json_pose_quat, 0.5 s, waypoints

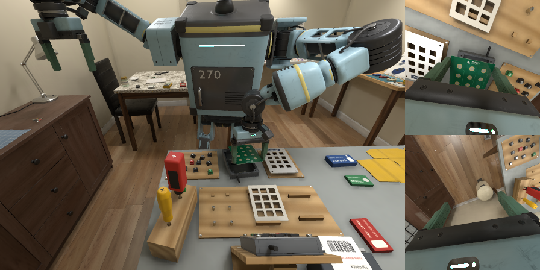R 407 -414 401, 0 0 -100, 0 100 0, 110. L 363 126 79, 8 3 -100, 29 -96 -1, 96. Base. Camera 901 62 510, -83 -16 -53, -17 98 -3
{"right": {"position": [0.407, -0.414, 0.401], "rotation": [0.000, 0.000, -1.000, -0.001], "gripper": 0.110}, "left": {"position": [0.363, 0.126, 0.079], "rotation": [0.009, -0.988, -0.146, -0.041], "gripper": 0.096}, "base": [0.000, 0.000, 0.000]}

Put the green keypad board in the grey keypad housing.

{"left": {"position": [0.350, 0.109, 0.043], "rotation": [0.010, -0.988, -0.146, -0.049], "gripper": 0.090}}
